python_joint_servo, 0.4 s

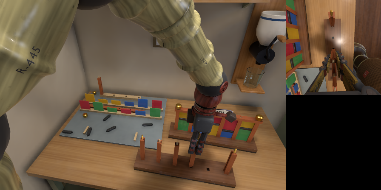R joints 10 9 30 97 1 44 -130, 552 -88 965, 0 1 -100, -87 -49 0, 17. Torso joints 217. Base. Camera 119 -228 1490, 61 55 -57, 66 -75 -2
arm.servo_j([0.174, 0.164, 0.523, 1.693, 0.017, 0.762, -2.270])
arm.gripper.move(0.017)
torso.move(0.217)
base.move(0.000, 0.000, 0.000)

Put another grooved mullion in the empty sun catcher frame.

arm.servo_j([0.174, 0.188, 0.536, 1.684, 0.019, 0.734, -2.271])
arm.gripper.move(0.009)
